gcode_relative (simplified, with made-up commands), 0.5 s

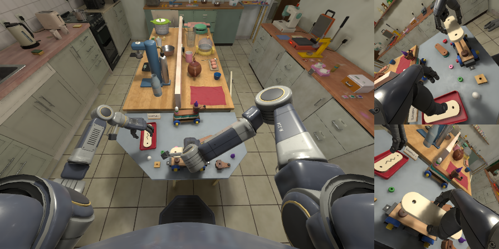R 367 -5 183, 0 0 -100, 100 1 0, 49, tips 16 15 124, 24 79 125, 7 79 125, -10 43 56, -22 42 51. L 465 244 184, 0 0 -100, -28 96 0, 61, tips 15 -9 124, 24 -84 125, 6 -85 125, -10 -40 66, -22 -39 59. Base. Head 0 54. Camera 107 1 794, 58 0 -82, 0 -100 0

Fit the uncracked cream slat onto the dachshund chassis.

T1 G91 G1 X-0.3 Y-0.5 Z-22.4 A0.0 B0.0 C0.0 S34.7
T2 G91 G1 X0.2 Y-0.1 Z0.4 A0.0 B0.0 C0.0 S61.1
